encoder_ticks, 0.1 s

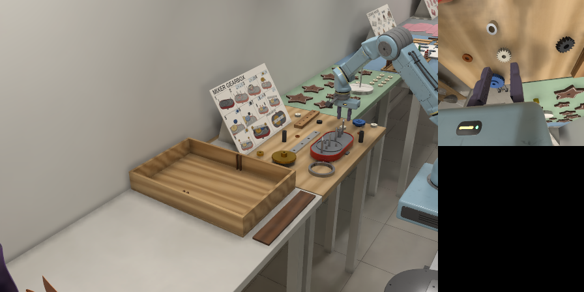R joints 4 39 -21 97 2 56 42, 569 -169 909, -1 -1 -100, 100 1 -1, 33. Torso joints 488. Base. Camera -121 1568 1702, 56 -70 -46, -79 -61 -4
2092,2492,1806,3146,2073,2681,2529,33,488,0,0,2048

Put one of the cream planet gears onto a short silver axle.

2104,2513,1818,3154,2098,2648,2525,33,488,0,0,2048
